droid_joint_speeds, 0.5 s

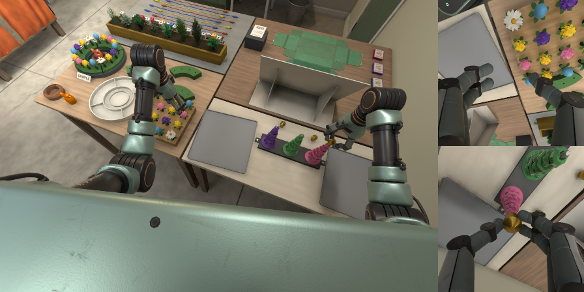R joints 15 28 93 28 -107 -22, 483 -394 188, 0 0 -100, 92 40 0, 18, tips 0 -18 145, 12 17 146, -12 18 146. L joints 26 2 91 6 -111 -124, 556 230 229, 9 -7 -99, 59 81 -1, 50, tips 0 34 146, 12 -33 147, -12 -33 147. Torso joints 875. Base. Camera 116 6 815, 43 5 -90, 10 -99 0

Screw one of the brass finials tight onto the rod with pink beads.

[0.01, -0.02, -0.01, -0.02, -0.01, 2.09, 0.97, 0.000, 0.000, 0.000, 0.000, 0.000, 0.000, 0.000, 0.000, 0.000, 0.00, 0.00, 0.00, 0.00, 0.00, 0.00, 0.60, 0.000, 0.000, 0.000, 0.000, 0.000, 0.000, 0.000, 0.000, 0.000, 0.000, 0.000, 0.000, 0.000]
